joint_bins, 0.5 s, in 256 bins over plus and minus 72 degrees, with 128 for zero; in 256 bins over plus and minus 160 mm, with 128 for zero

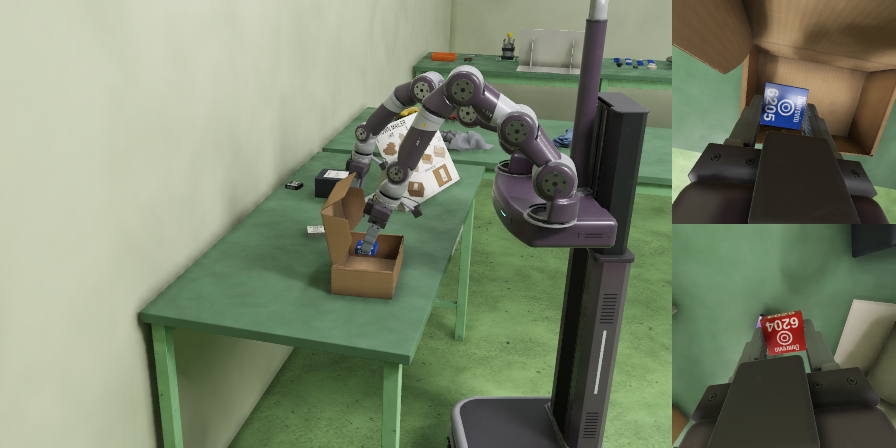R joints 32 69 -9 76 4 34 -17, 539 -472 72, 17 -5 -98, -31 -95 0, 50. L joints -13 39 4 110 -6 6 7, 515 85 135, 34 -7 -94, -21 -98 -1, 55. Torso joints 733. Base. Camera 604 1979 965, 0 -93 -38, -100 0 0

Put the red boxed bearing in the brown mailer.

128 128 128 128 128 128 128 127 122 129 131 123 112 129 150 141 128 128 128 128
